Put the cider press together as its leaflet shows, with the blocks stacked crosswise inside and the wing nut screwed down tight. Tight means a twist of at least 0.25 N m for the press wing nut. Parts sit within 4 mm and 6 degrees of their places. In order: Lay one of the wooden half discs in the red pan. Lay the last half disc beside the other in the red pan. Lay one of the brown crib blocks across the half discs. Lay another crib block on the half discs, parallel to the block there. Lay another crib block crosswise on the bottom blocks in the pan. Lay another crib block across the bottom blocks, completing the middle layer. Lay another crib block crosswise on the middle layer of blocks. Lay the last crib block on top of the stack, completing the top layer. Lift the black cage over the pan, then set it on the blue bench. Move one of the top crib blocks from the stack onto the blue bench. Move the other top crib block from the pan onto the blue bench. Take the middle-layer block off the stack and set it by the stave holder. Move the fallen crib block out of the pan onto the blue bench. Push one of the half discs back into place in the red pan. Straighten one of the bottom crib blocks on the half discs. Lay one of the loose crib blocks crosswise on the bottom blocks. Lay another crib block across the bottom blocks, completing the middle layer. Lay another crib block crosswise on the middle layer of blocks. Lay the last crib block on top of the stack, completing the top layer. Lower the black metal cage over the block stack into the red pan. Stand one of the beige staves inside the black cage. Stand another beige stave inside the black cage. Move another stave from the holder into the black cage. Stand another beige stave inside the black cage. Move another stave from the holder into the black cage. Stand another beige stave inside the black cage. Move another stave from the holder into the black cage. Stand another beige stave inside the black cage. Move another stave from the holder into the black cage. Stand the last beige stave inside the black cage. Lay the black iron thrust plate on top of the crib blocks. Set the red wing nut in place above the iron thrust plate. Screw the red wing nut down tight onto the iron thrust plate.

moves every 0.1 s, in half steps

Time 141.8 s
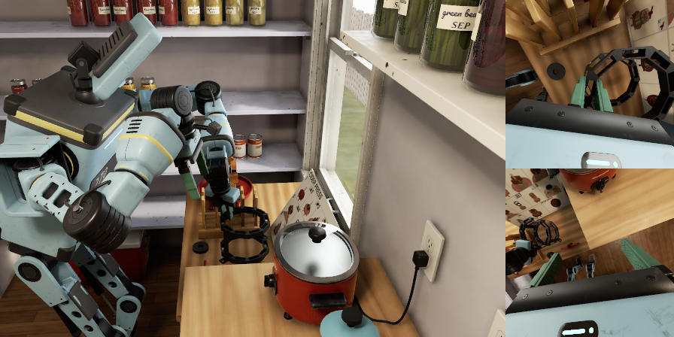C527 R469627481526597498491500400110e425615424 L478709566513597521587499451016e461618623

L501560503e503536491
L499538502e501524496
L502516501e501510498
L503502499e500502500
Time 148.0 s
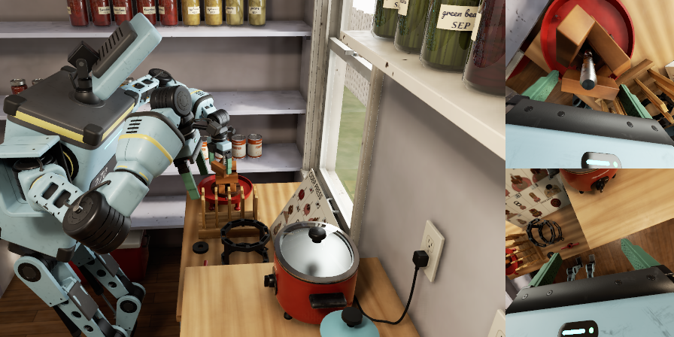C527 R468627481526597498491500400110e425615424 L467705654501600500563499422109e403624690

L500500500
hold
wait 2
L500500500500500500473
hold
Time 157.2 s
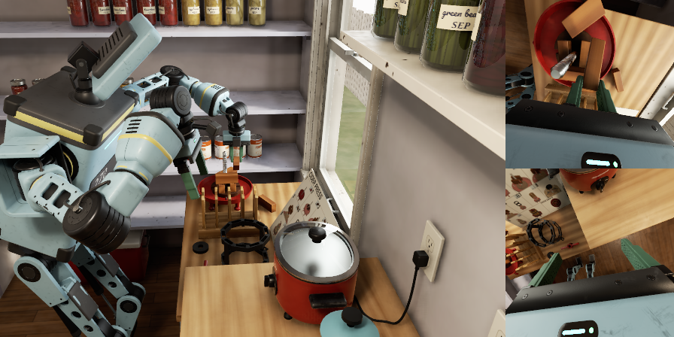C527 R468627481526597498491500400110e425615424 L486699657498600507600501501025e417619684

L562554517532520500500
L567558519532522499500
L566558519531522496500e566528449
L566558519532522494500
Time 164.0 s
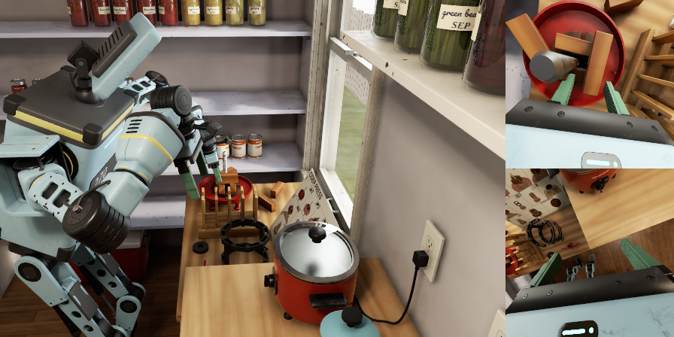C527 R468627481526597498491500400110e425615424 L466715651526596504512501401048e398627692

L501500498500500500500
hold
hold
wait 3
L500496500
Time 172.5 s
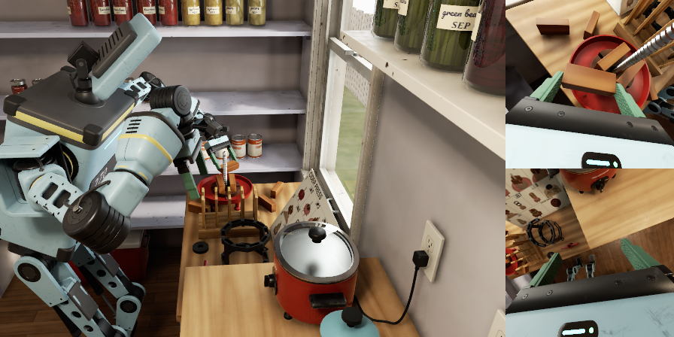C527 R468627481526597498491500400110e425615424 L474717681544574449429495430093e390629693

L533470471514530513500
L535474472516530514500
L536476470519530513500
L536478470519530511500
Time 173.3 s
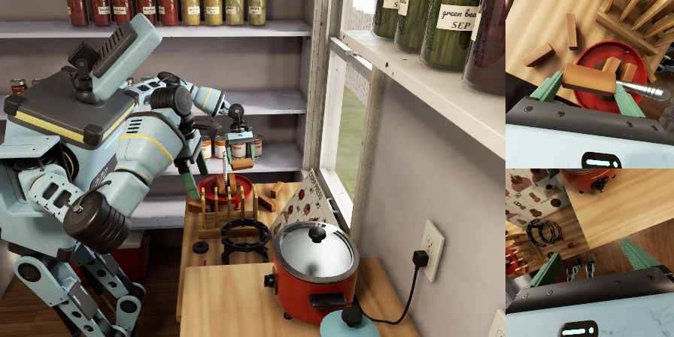C527 R468627481526597498491500400110e425615424 L490706668508593463405496469093e412626687

L541490474521530505500
L541492472521530505500
L541496472522530503500
L544500471521528501500
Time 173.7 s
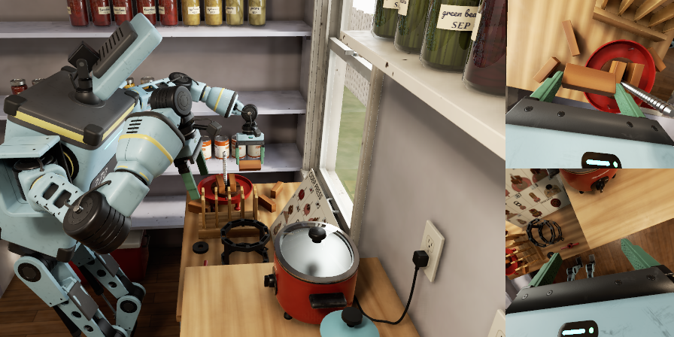C527 R469627481526597498491500400110e425615424 L499705662499597478400497491093e425625680

L546502472522528499500
L545502473523530500500
L545504475522530499500
L545508475522530497500
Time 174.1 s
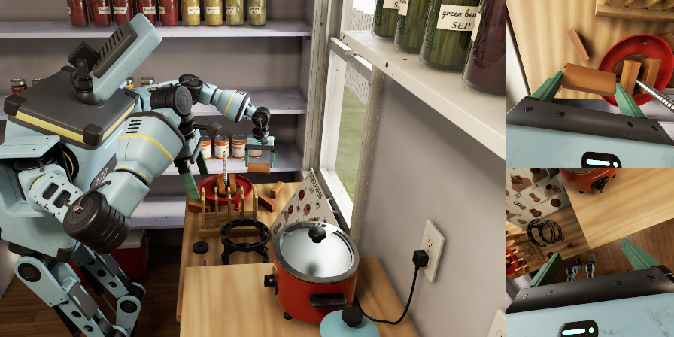C527 R469627481526597498491500400110e425615424 L509706657496600494401497512093e437624670

L542514477523530495500
L542518477521530495500
L541522478522528493500
L541524478522528491500
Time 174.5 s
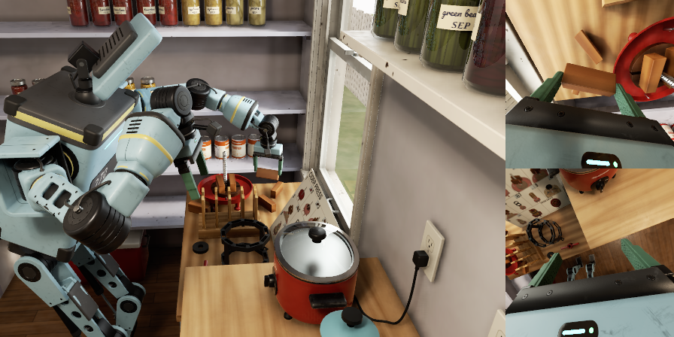C527 R469627481526597498491500400110e425615424 L518710651502599511406498534093e445626661

L539526480520530490500
L538530482520530490500
L538536482520530490500
L538540482519530488500
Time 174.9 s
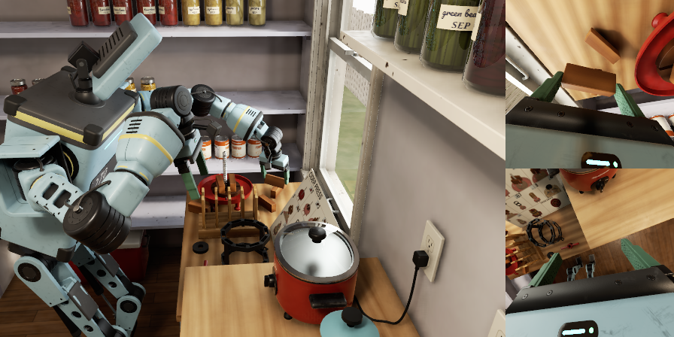C527 R468627481526597498491500400110e425615424 L526717647513596523416498554093e451630652

L538540483518530485500e516518465
L536540481518530485500e514520467
L536538481516528484500e510532472
L534544482516528484500e506542477
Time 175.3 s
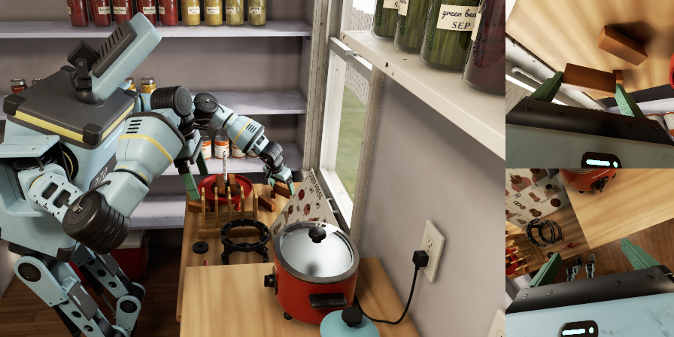C527 R468627481526597498491500400110e425615424 L534726643529591530430499571093e454635645

L538538483515530482500
L532544481514528484500
L523546489508518488500
L511548493
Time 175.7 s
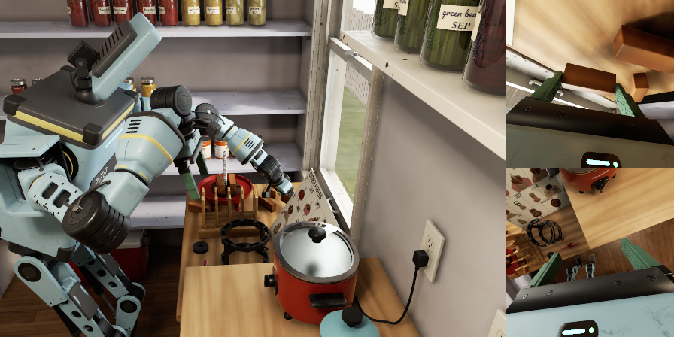C527 R468627481526597498491500400110e425615424 L540736640543585531442500582093e454644639

L503534499
L500518500
L502508501
hold
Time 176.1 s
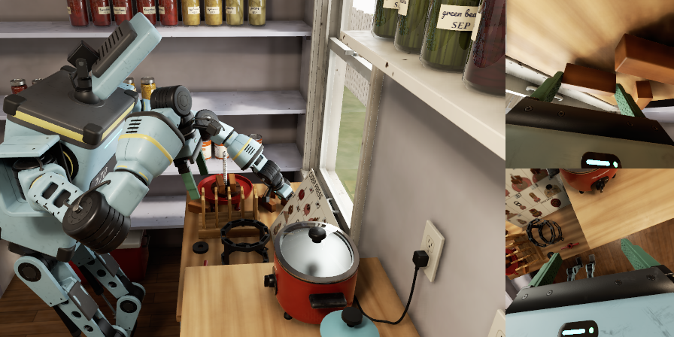C527 R468627481526597498491500400110e425615424 L540740639543585530442500582093e454649635

L500504500
L500506500
L500508500
L500506500
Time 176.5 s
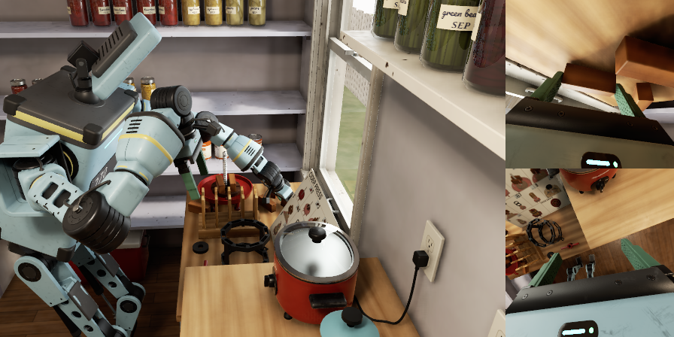C527 R468627481526597498491500400110e425615424 L540741639543585531442500582093e454650634

hold
hold
L500504500500500500517
hold
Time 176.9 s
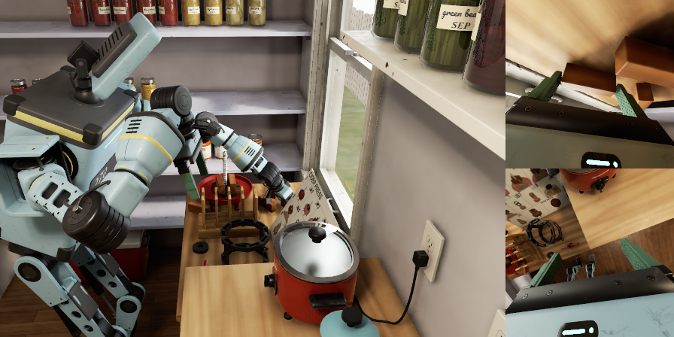C527 R468627481526597498491500400110e425615424 L540742639543585531442499582105e454650634

hold
L500498500
L498482499
L498456499
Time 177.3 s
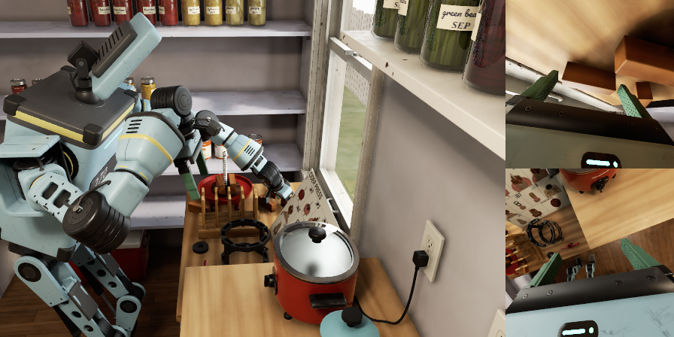C527 R469627481526597498491500400110e425615424 L540741639543585531442500582110e454649635

L492434499499502504500
L473430499497502509500
L450432497494504517500
L434434496492506523500
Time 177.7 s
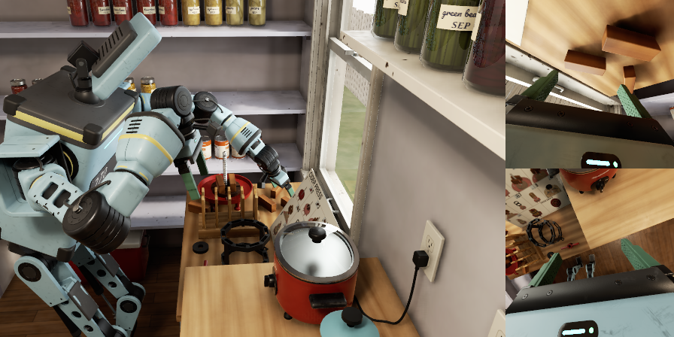C527 R469627481526597498491500400110e425615424 L533724639537589528444497583110e453635647

L419440495489506526484
L408452496490506528500
L400470495490506528460
L396488495490506528471
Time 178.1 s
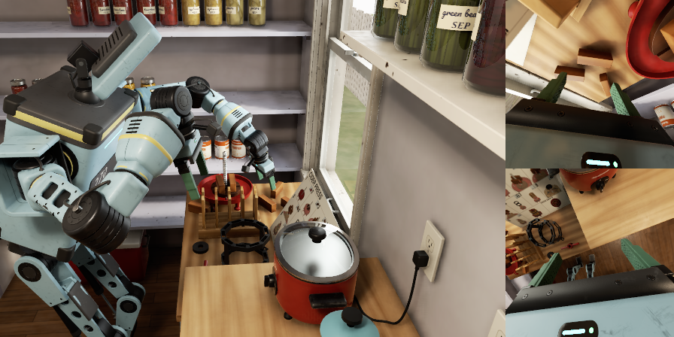C527 R468627481526597498491500400110e425615424 L513715639521596520449493586074e445624661

L393502497492506529460
L393512497495506528472
L393522497495506528462
L395532497493506527500
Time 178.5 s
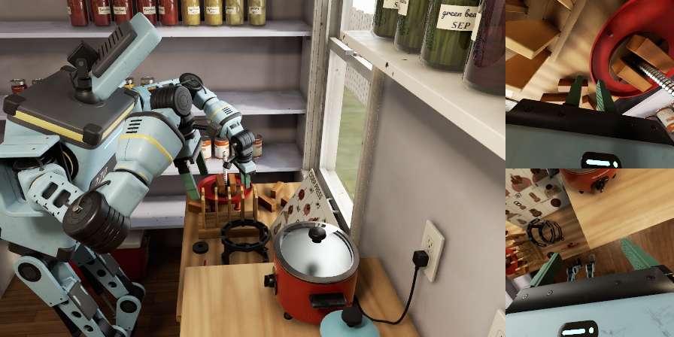C527 R468627481526597498491500400110e425615424 L491718638502599516455487588019e437623670

L418540499494506523480
L452546504497504514500
L477540505
L490526503499500502500
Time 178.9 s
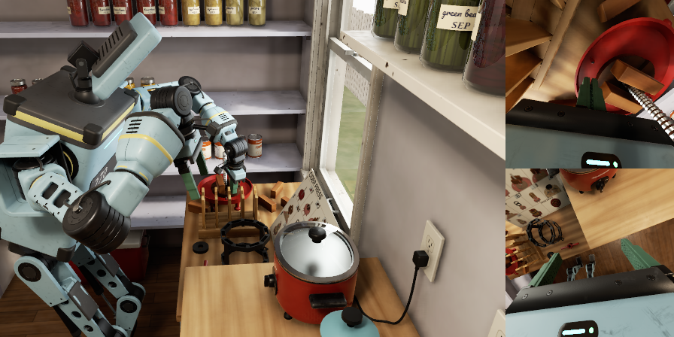C527 R469627481526597498491500400110e425615424 L481726639494599514459485590002e435627672

L497512501
L500504500
L500502500
hold
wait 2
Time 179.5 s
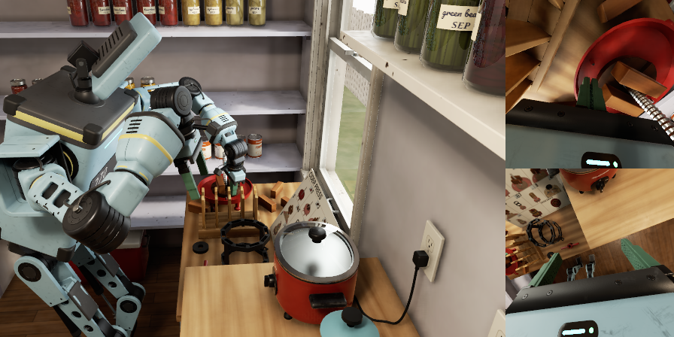C527 R468627481526597498491500400110e425615424 L481727639494599514459485590002e435628672

L501514504
L503528510501500503500
L502528511
L501518509
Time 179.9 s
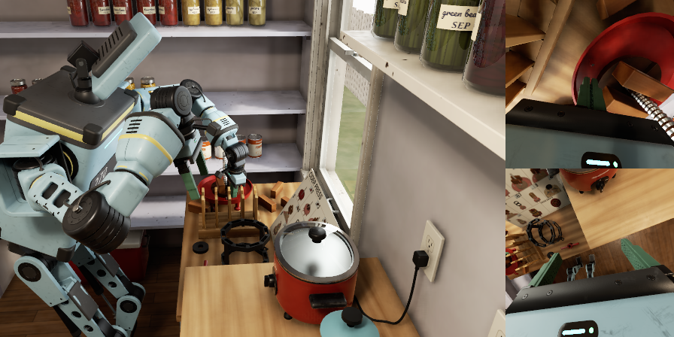C527 R468627481526597498491500400110e425615424 L481731641493599514459484590002e436630671

L494510511
L492502512
L493500508e485508512
L496500505e488512509
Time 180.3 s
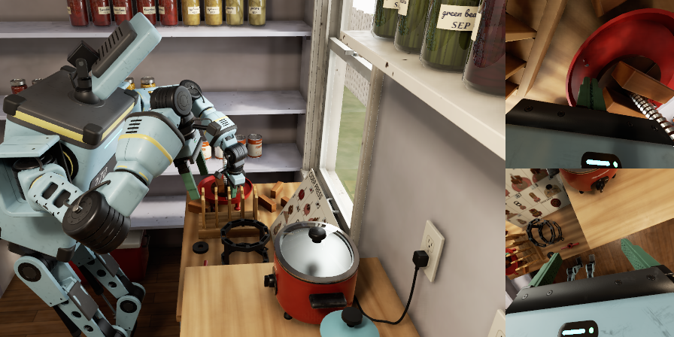C527 R468627481526597498491500400110e425615424 L480733643493599514459484590002e434631672

L496500505e492508506
L499500504
hold
hold
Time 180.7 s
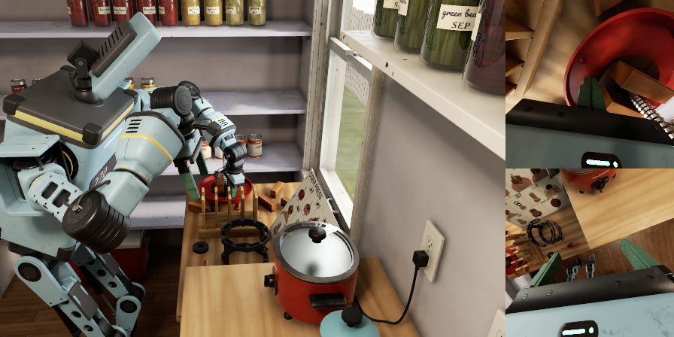C527 R468627481526597498491500400110e425615424 L480733643493599514459484590002e433632673

hold
L501498498
L502490494
L503466492
L502442494500498500500
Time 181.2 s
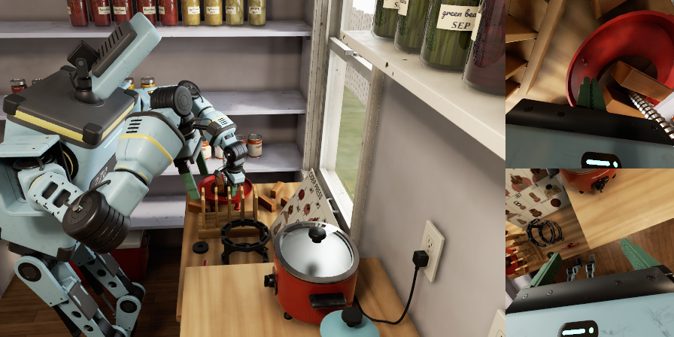C527 R469627481526597498491500400110e425615424 L480730643493599514459484590002e433631674

L501428496
L498424499497492503500
L491418507490474509500
L482410515485456514505
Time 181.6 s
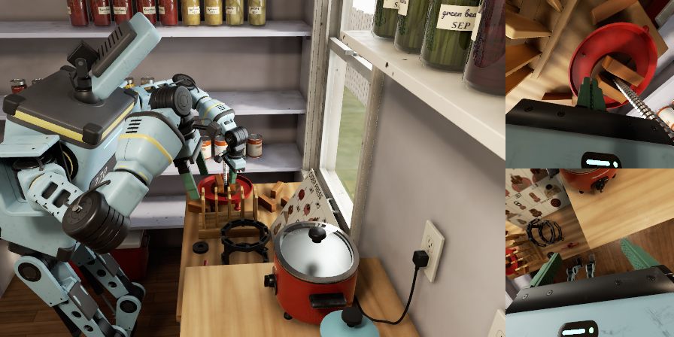C527 R468627481526597498491500400110e425615424 L479713643489599511451485586002e428625678

L481404519480446514500e456472529
L481404519478444514510e454476528
L483406519476446513500e450482527
L481410523475446510509
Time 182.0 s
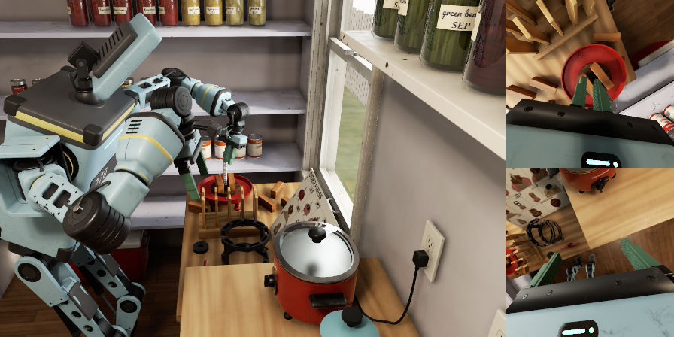C527 R468627481526597498491500400110e425615424 L475693647479597489422490562013e418621684

L477424534474444508500
L470452551474442508509
L465482564473442503500
L462510572475444500508
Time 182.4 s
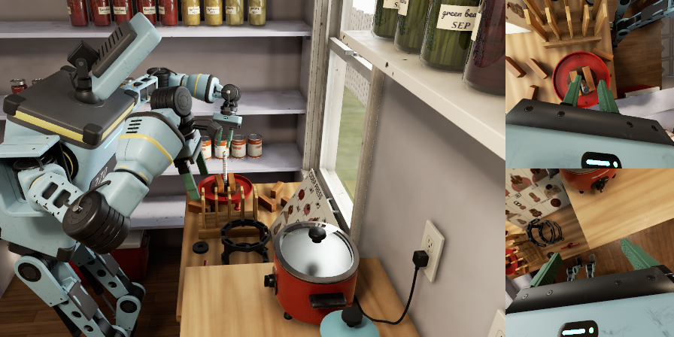C527 R469627481526597498491500400110e425615424 L470681656483593466405494530031e401622691

L466538568475444498500
L474556561477446494505
L481566542483456494500
L490566524489468496500
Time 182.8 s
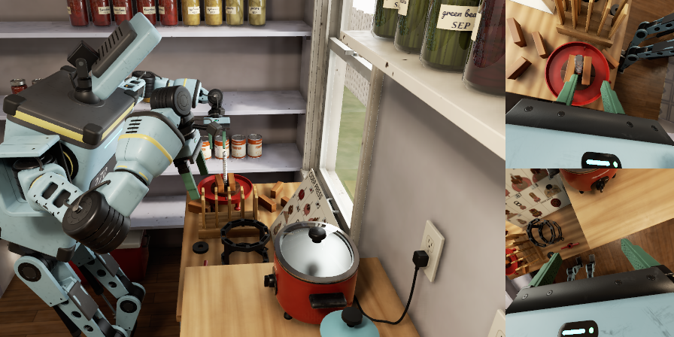C527 R468627481526597498491500400110e425615424 L464690669504585447400498490044e385626694

L497558503494482498500
L501550490499494497500
L504546482
L504546482
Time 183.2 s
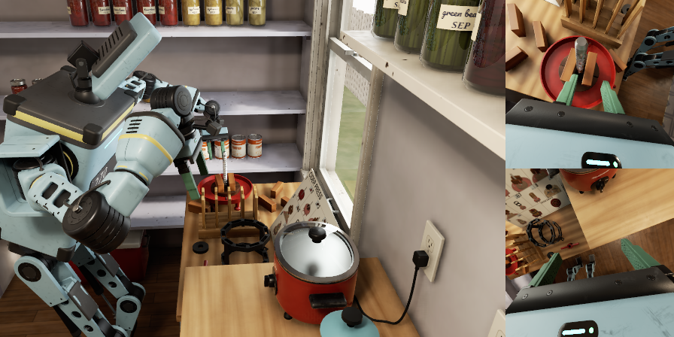C527 R468627481526597498491500400110e425615424 L463703668511582444402499480044e386627694

L503542484
L503534486
L503524492
L501514496
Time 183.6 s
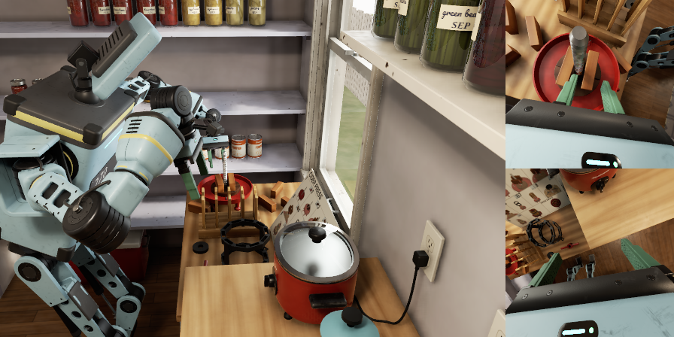C527 R469627481526597498491500400110e425615424 L464710666511582444402499480044e390627693

L501506498
L501502498
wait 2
L500500500
hold
